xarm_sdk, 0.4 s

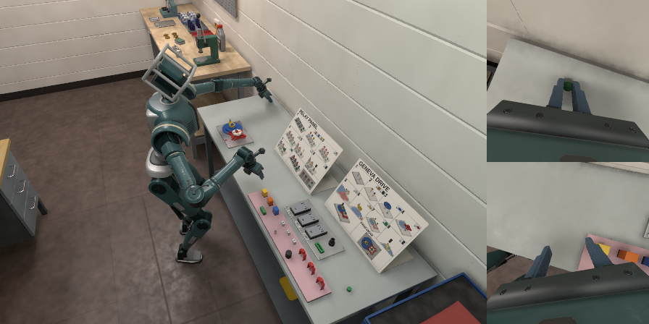R 467 -239 104, 29 31 -91, 74 -67 0, 66. L 618 632 23, 49 24 -84, 43 -90 0, 17. Base. Camera 378 -1463 1270, 1 75 -66, 100 -2 -1
right.set_servo_cartesian([466.7, -239.2, 104.0, 179.9, -25.1, 47.9])
right.set_gripper_position(507)
left.set_servo_cartesian([618.4, 632.2, 23.2, -179.8, -33.3, 25.5])
left.set_gripper_position(130)
base.move(0.0, 0.0, 0.0)

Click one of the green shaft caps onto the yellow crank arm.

right.set_servo_cartesian([466.3, -239.5, 104.1, 179.9, -25.1, 47.9])
left.set_servo_cartesian([583.4, 599.7, 70.4, -179.6, -33.3, 25.9])
left.set_gripper_position(2)
base.move(0.0, -0.1, 0.0)
